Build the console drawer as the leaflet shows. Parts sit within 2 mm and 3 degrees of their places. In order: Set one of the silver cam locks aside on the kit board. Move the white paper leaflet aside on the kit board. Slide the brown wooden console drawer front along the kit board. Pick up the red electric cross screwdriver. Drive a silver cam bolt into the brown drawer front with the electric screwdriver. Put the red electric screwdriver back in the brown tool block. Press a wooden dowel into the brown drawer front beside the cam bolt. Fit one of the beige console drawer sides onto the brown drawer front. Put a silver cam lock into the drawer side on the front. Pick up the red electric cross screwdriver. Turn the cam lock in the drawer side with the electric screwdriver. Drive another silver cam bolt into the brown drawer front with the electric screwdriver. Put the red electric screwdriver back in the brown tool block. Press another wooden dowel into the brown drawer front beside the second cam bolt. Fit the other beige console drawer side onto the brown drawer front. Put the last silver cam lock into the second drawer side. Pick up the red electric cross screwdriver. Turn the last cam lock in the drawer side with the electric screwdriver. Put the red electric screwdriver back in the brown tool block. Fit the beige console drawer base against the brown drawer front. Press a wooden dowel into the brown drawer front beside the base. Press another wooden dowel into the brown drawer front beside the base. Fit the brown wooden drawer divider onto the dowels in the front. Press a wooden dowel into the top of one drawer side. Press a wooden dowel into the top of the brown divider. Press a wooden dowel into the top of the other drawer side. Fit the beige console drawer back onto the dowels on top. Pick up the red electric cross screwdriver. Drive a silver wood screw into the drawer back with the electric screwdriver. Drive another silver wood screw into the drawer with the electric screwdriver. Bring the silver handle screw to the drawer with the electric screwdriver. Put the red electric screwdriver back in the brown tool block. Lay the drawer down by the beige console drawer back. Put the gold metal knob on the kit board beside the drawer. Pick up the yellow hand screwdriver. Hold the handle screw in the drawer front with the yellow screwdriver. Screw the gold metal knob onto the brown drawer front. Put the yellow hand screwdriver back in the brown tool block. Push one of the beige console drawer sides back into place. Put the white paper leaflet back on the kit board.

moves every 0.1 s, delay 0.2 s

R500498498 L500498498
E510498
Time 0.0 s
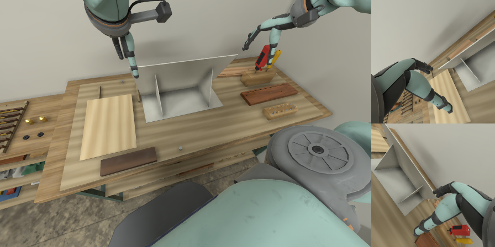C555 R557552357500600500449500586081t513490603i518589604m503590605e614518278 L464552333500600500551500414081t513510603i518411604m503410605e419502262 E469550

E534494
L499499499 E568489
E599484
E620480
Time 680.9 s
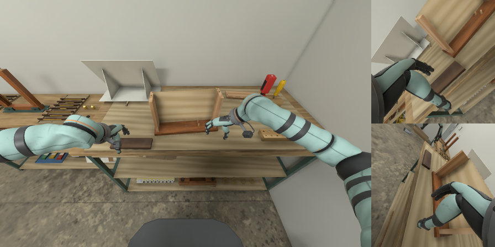C546 R532611341500600500409500542062t512502605i518576605m504577605e610580287 L436609330501600501499501400077t512506605i518416606m503416605e372553270 E500542

hold
hold
hold
hold
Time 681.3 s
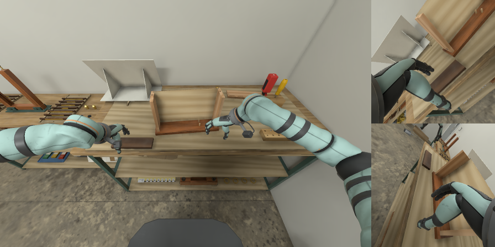C547 R530612340500600500409500542062t512502605i518576605m504577605e607580286 L435609329500600500499500400077t512506605i518416606m503416605e369553268 E500542

hold
hold
hold
L501500514
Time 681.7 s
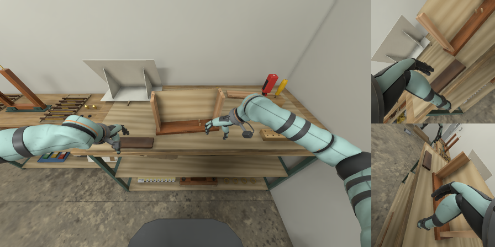C546 R531611340500600500409500542062t512502605i518576605m504577605e609580287 L435609329500600501499501400077t512506605i518416606m503416605e370553268 E500542

L500504528
L499517534500499500500
L499530534
L499537528
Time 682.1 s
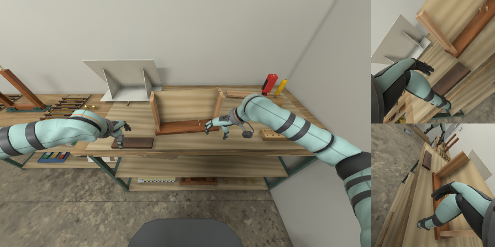C546 R530611340500600500409500542062t512502605i518576605m504577605e608580286 L434611337500600500499500400077t512506605i518416606m503416605e371555271 E500542

L499537521
L499529514
L500519508
L501509503
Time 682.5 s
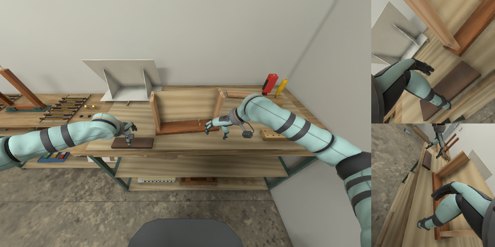C546 R530611340500600500409500542062t512502605i518576605m504577605e608579286 L434626349500600500500500400077t512506605i518416606m503416605e377566278 E500542

L500502500500500500500
L500499499
hold
L501500499
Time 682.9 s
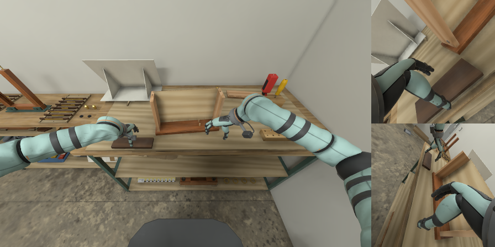C546 R531611340500600500409500542062t512502605i518576605m504577605e608579286 L434630351500600500500500400077t512506605i518416606m503416605e378570279 E500542

L500510499
L500520499
L500522499
L500518498
L500510498
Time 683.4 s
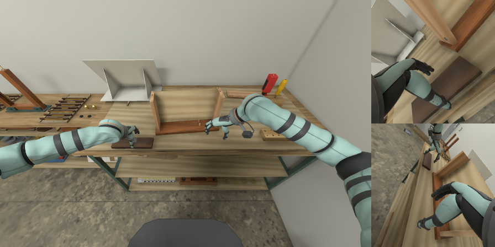C546 R530611340500600500409500542062t512502605i518576605m504577605e608579286 L434635351500600500500500400077t512506605i518416606m503416605e379573279 E500542

hold
hold
hold
hold
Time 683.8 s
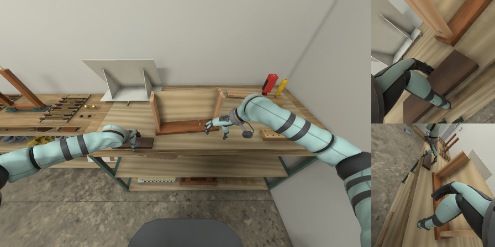C546 R530611340500600500409500542062t512502605i518576605m504577605e608579286 L434641350500600500500500400077t512506605i518416606m503416605e380576278 E500542

Lt500497500i500502500m500503500
Lt500492500i500507500m500508500
Lt500489500i500511500m500512500
Lt500489500i500510500m500512500
Lt500490500i500510500m500511500
Lt501494500i500501500m500502500
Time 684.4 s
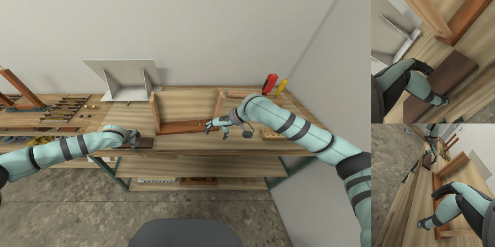C546 R530611340500600500409500542062t512502605i518576605m504577605e608579286 L434641350500600500500500400058t512496605i518425606m503426605e380576278 E500542

Lt501478498i499510500m501506499
Lt502462493i499520498m501511498
Lt503459490i499525496m501514497
Lt503459489i499527496m500517497
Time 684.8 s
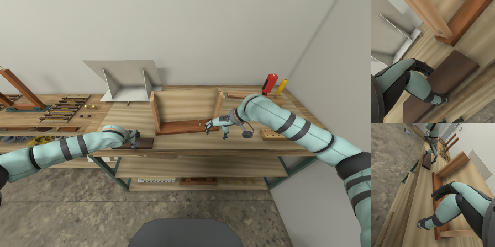C546 R530611340500600500409500542062t512502605i518576605m504577605e608579286 L434641350500600500500500400055t513494605i518426606m503426605e380576278 E500542

Li500527495
hold
hold
L500490499
L500482499
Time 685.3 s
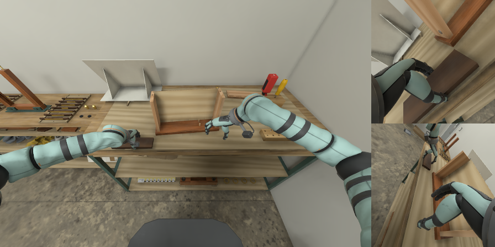C546 R530611340500600500409500542062t512502605i518576605m504577605e608579286 L434641350500600500500500400054t513494605i518427606m503427605e380576278 E500542

L500479499
R499497498501500500500t500502500i500497500m500497500 L500478499
R490489497505500497500t500507500i500492500m500492500 L501478499e498486503
R479481497510499494500t500511500i500489500m500488500 L500481499
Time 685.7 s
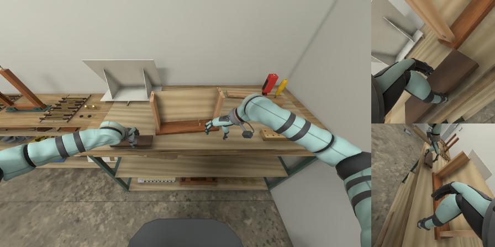C546 R530611340500600500409500542062t512502605i518576605m504577605e608579286 L434635350500600500500500400054t513494605i518427606m503427605e379573278 E500542

R472475496514499492500t500505500i500497500m500499500 L500488499
R468472495516499492500t501521497i500487499m500494499
R467471495516499492500t500501500i500497500m500497500
R468471495516499491500t501505499i500495499
